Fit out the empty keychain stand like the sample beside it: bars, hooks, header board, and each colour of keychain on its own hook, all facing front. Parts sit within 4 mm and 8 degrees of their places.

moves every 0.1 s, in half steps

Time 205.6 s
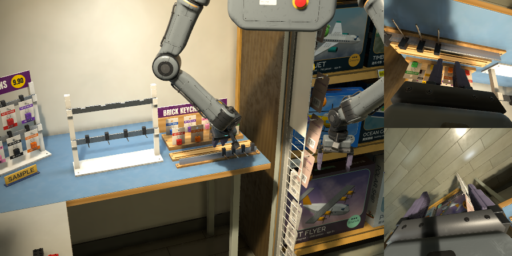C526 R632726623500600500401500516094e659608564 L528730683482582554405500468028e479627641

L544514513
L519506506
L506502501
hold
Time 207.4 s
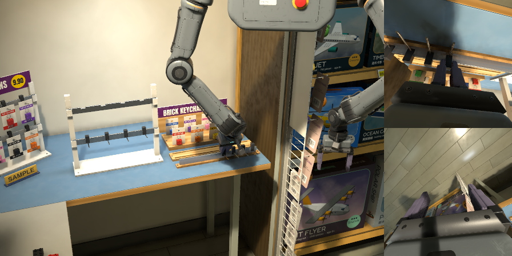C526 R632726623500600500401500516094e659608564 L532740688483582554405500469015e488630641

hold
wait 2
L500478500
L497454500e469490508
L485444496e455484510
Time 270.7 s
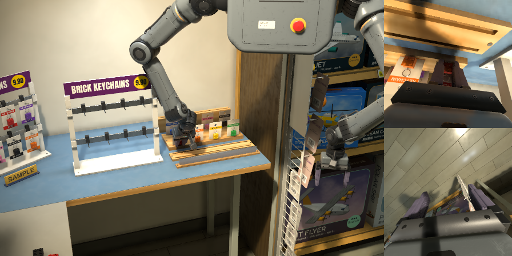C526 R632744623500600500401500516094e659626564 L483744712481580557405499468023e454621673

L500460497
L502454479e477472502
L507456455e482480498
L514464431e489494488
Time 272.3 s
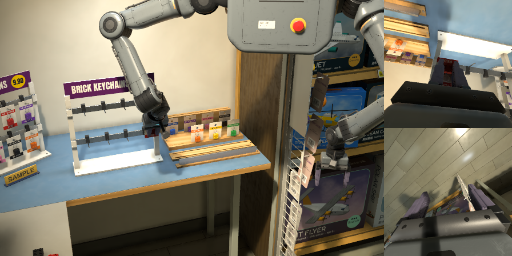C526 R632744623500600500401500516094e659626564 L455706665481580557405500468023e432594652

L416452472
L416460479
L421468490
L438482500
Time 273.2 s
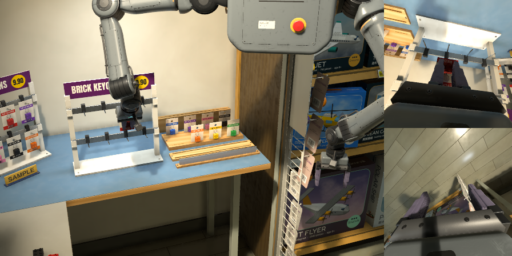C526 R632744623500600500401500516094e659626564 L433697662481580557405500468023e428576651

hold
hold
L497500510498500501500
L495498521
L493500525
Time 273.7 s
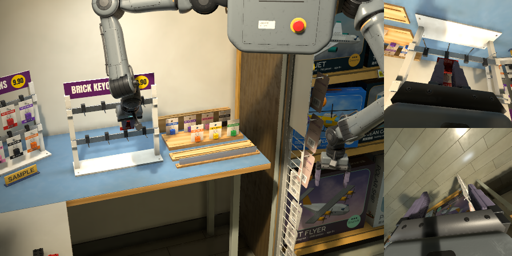C526 R632744623500600500401500516094e659626564 L433697664481580557405500468023e428575651

L490504524
L492504526
L492502523
L494504519
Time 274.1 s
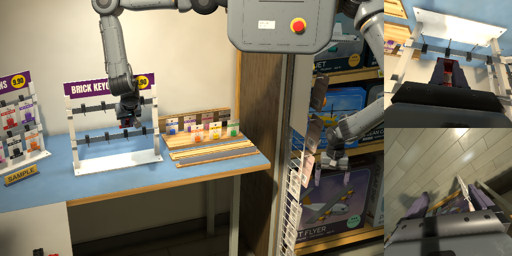C526 R632744623500600500401500516094e659626564 L431698670481580557405500468023e428573651

L495506516
L497504510
hold
hold
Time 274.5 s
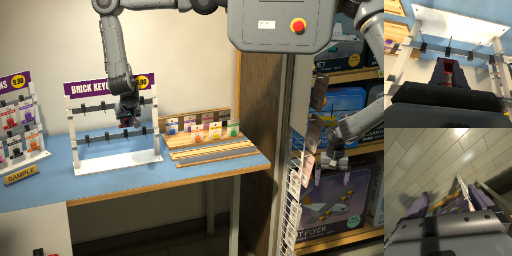C526 R632744623500600500401500516094e659626564 L430699672481580557405500468023e428573652

L500500500500500500518
hold
hold
hold
hold
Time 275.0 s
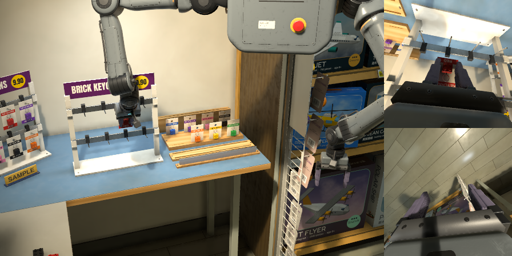C526 R632744623500600500401500516094e659626564 L430699672481580557405499468041e428573652

hold
hold
hold
L509494479
L521490458
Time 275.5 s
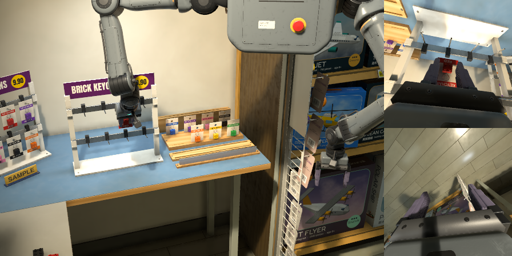C526 R632744623500600500401500516094e659626564 L431698670481580557405500468041e428573651

L549496452
L579504465
L593516489
L594528514
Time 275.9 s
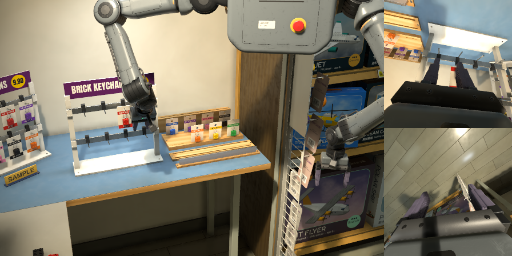C526 R632744623500600500401500516094e659626564 L449700663481580557405499468041e429582651

L593536529e520574510
L593538534e525578514
L593538534e529578513
L591538533
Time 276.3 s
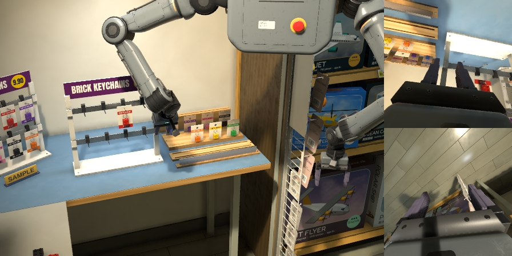C526 R632744623500600500401500516094e659626564 L469708671481580557405499468041e434599653

L590540536
L589540537
L583542546
L573546556
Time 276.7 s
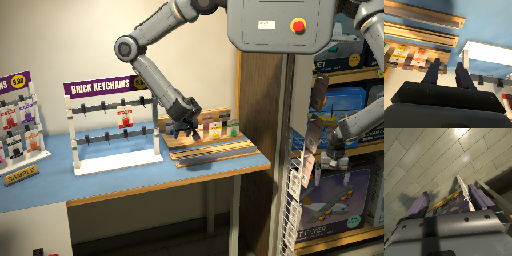C526 R632744623500600500401500516094e659626564 L488717680480580557405499468041e443615656

L561550567e539540531
L551550574e535530534
L543550580e531524529
L539552581e530524525
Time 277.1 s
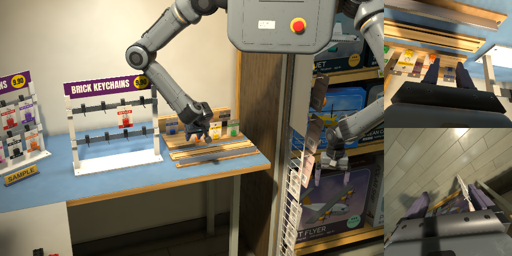C526 R632744623500600500401500516094e659626564 L499729697480580557405499468041e452623662

L535550576e531524519
L533544570e532524517
L527534554
L519522536
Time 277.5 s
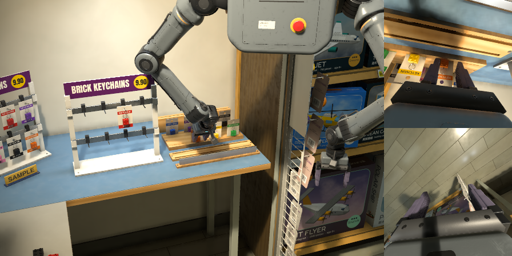C526 R632744623500600500401500516094e659626564 L506738711480580557405499468041e459629666

L509512516
hold
hold
hold
L496510515502500499500
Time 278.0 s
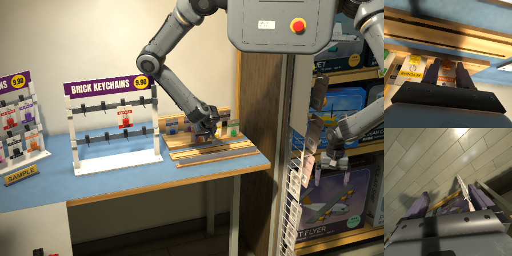C526 R632744623500600500401500516094e659626564 L506739712481580557405499468041e460630666

L492520530503500498500
L491522531
L492518523
L495510511
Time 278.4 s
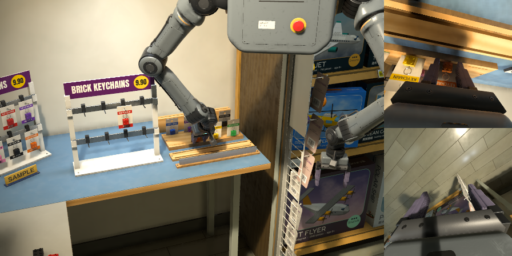C526 R632744623500600500401500516094e659626564 L505743718481579558405501468041e462631666

hold
hold
L500500500500500500477
hold
hold
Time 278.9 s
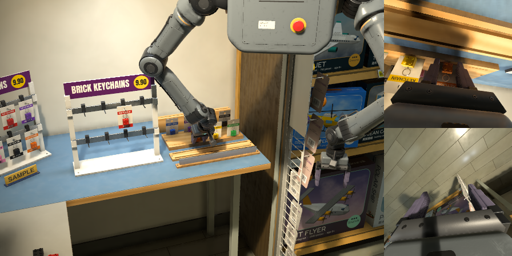C526 R632744623500600500401500516094e659626564 L505743719481579558405501468038e463631666

hold
hold
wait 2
L500498500500500500494
hold
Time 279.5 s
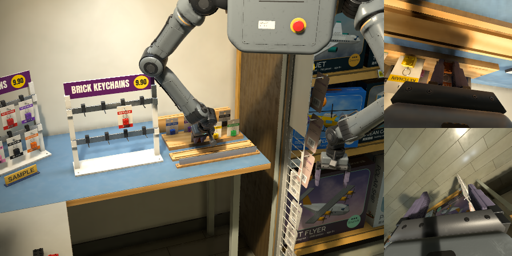C526 R632744623500600500401500516094e659626564 L505743719481579558405501468023e462631666

L500500500
hold
L500496500
L500480500
L498462497
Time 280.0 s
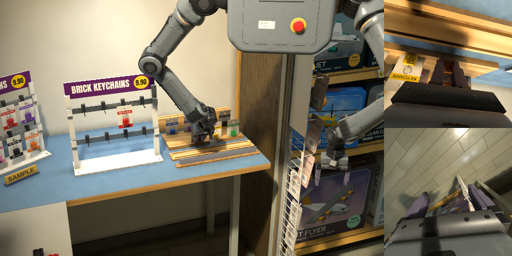C526 R632744623500600500401500516094e659626564 L505742719481579558405501468023e461630667

L490458475e470472502
L480464448e468474496
L473476421e471480484
L467486403e477488475
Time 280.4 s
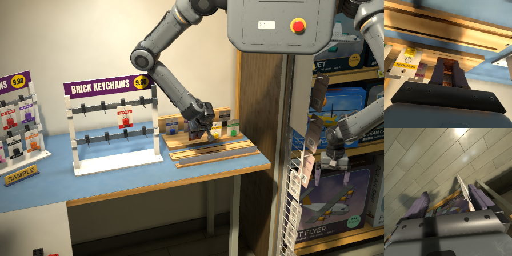C526 R632744623500600500401500516094e659626564 L501734708482580558405501468023e455625665

L463490398e483494470
L462490399500500503500e487498468
L457490403e485496466
L449494409e484492467
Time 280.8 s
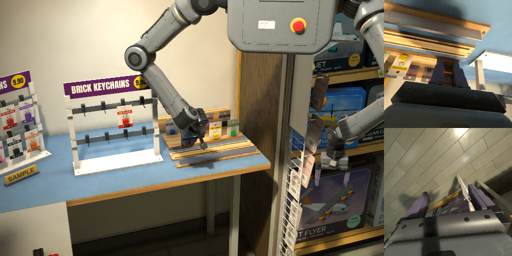C526 R632744623500600500401500516094e659626564 L492731686481580557405500468023e451623658

L434496422e476484470
L417500437e472474476
L406502452e470466482
L401504463e471464487
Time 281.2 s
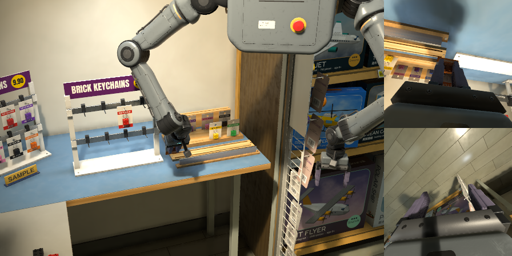C526 R632744623500600500401500516094e659626564 L478731673481579558405500468023e445618653

L404504473
L410504481
L430502496
L451500508
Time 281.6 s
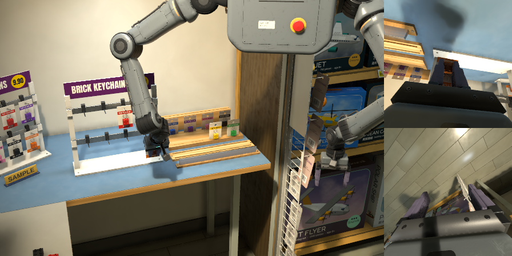C526 R632744623500600500401500516094e659626564 L457732667481579558405500468023e440611651

L477500509
hold
hold
L500500500
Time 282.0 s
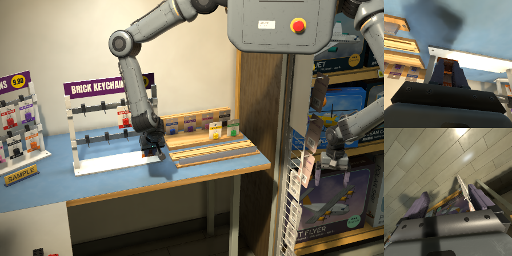C526 R632744623500600500401500516094e659626564 L453732669481579558405500468023e439610651

hold
L499500506
L496502515502500499500
L492502523
L490504524
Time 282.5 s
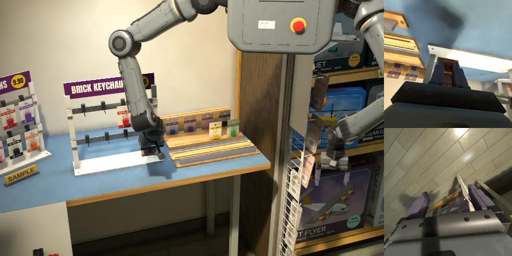C526 R632744623500600500401500516094e659626564 L452732671481579558405501468023e439609652

L492504526
L493504525
L494504522
L493504517
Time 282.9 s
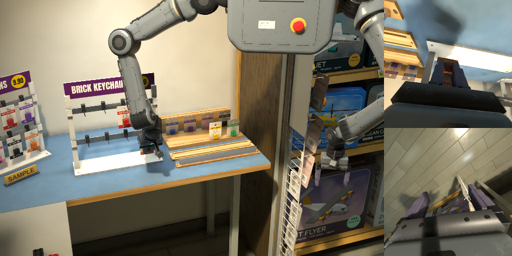C526 R632744623500600500401500516094e659626564 L450733676481579558405501468023e439609653

L495504511
L499502506
hold
L500500500
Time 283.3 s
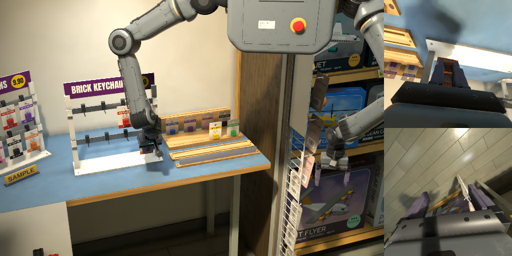C526 R632744623500600500401500516094e659626564 L450734678481579558405501468023e439608654

hold
L499500498500500500518
hold
L500500500
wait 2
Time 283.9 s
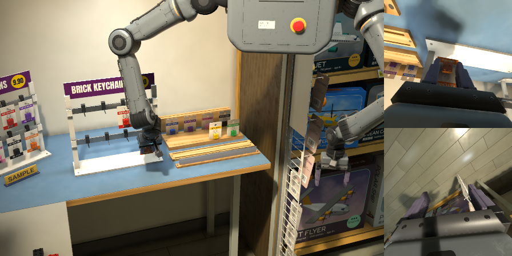C526 R632744623500600500401500516094e659626564 L450734678481579558405501468041e439608654

hold
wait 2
L509494479e503504500
L521490458
L550494454
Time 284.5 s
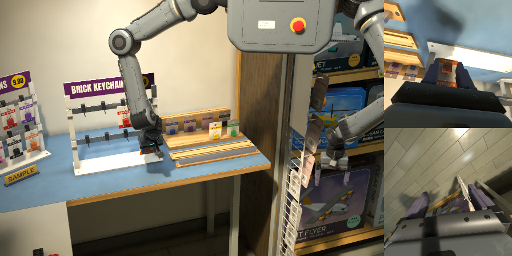C526 R632744623500600500401500516094e659626564 L452732674481579558405501468041e439609653

L580498464
L597498491
L602496518e527538510
L599496535e530536518
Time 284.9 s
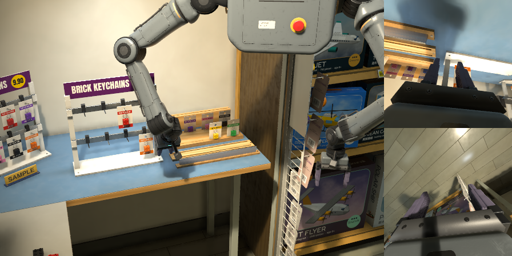C526 R632744623500600500401500516094e659626564 L471732671481579558405501468041e444617652

L598496543e533536518
L592500549e534536520
L588504557
L582508566
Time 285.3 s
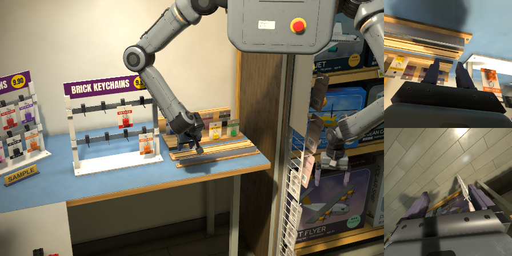C526 R632744623500600500401500516094e659626564 L492732682481579558405500468041e451625657

L577512573
L573514573e538524532
L572514576497500500500
L571514577
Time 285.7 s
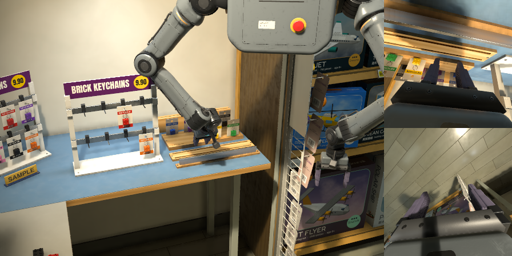C526 R632744623500600500401500516094e659626564 L509734698481579558405500468041e460631663

L569516576
L567514572
L561512567e545522522
L547510552
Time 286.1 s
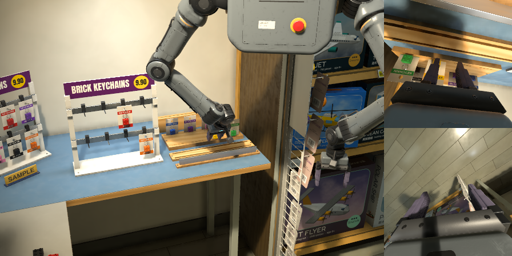C526 R632744623500600500401500516094e659626564 L523738714481580557405500468041e470636667

L533506535
L516504515
hold
hold
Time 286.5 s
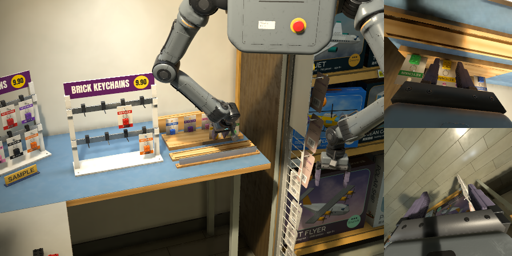C526 R632744623500600500401500516094e659626564 L528739719481580557405500468041e474638668

hold
L497512512
L492522526
L491522529
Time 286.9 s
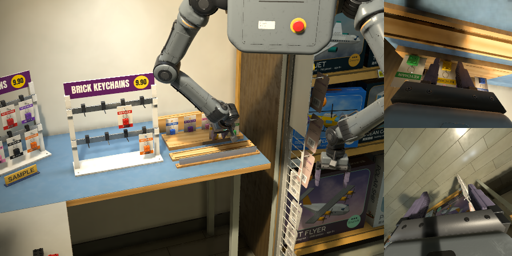C526 R632744623500600500401500516094e659626564 L527740721481580557405500468041e475639668

L492516523
L495510514
hold
hold
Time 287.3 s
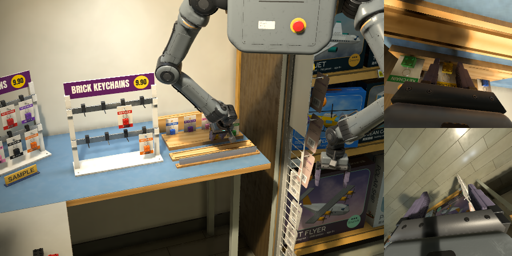C526 R632744623500600500401500516094e659626564 L526744726481580557405500468041e477639668

hold
L499500498500500500477
hold
hold
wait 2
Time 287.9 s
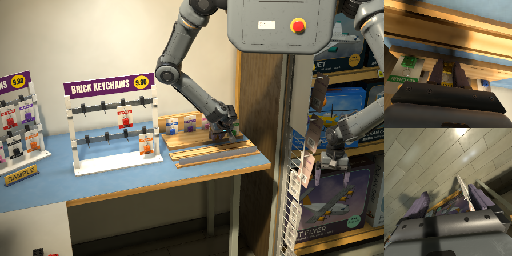C526 R632744623500600500401500516094e659626564 L526744725481580557405500468023e476639668

hold
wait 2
L500500500501500502494
hold
L501500502500500500500
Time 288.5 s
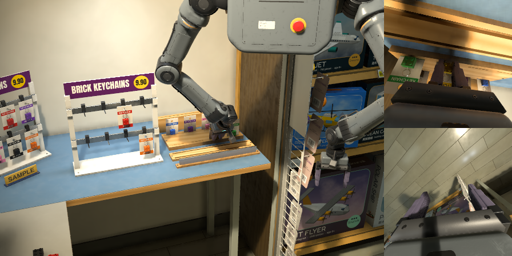C526 R632744623500600500401500516094e659626564 L526744725481580557405500468023e477639668

hold
hold
L500478500
L498456497
L482450478e457472506
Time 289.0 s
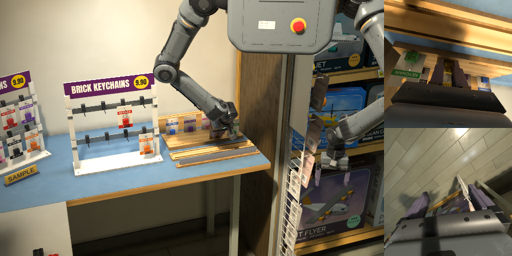C526 R632744623500600500401500516094e659626564 L526739725481580557405500468023e473638668

L466454456e448466503
L450460435
L441464422
L437466417
